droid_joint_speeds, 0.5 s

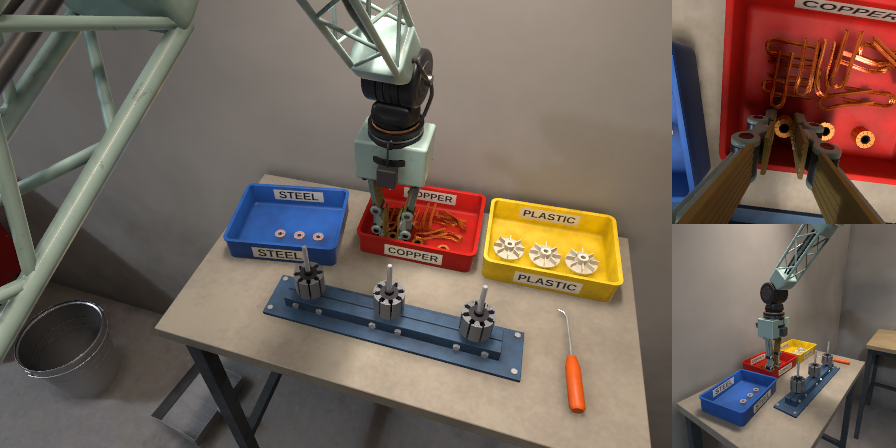R joints 25 59 79 0 42 -8, 869 -394 30, 0 0 -100, -30 -95 0, 20. Torso joints 210. Base. Camera 212 -343 701, 72 6 -69, 3 -100 -6

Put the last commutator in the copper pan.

[0.00, 0.00, 0.00, 0.00, -0.01, 0.00, 0.81, 0.000, 0.000, 0.000, 0.000]
